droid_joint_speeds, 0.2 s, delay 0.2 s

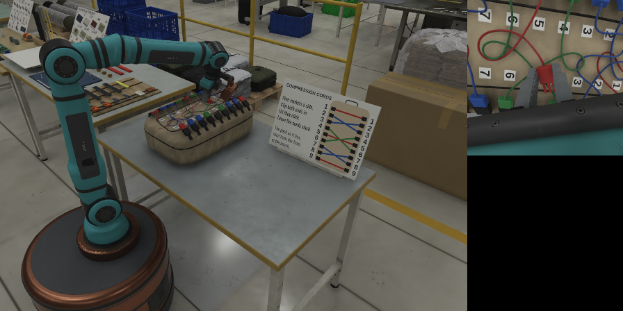R joints -7 -5 107 20 81 50, 583 143 211, -9 33 -94, 73 66 16, 22. Camera 107 -1217 884, 34 76 -56, 91 -41 0

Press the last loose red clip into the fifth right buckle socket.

[0.17, 0.11, 0.04, 0.11, 0.12, 0.07, 1.00]
